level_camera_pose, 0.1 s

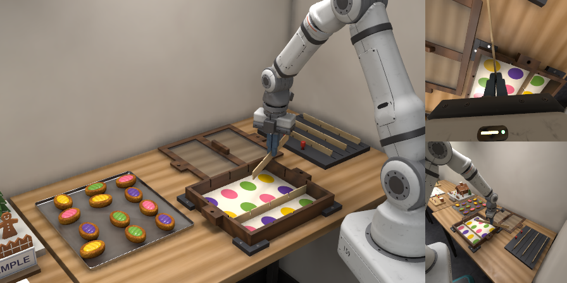R 182 769 1431, 0 100 0, 89 0 -45, 2. Base. Camera 869, 1 46 89, 100 -1 0
R545692608500600500589500455002 B500500500

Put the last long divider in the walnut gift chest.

R538693598500600500581500442000
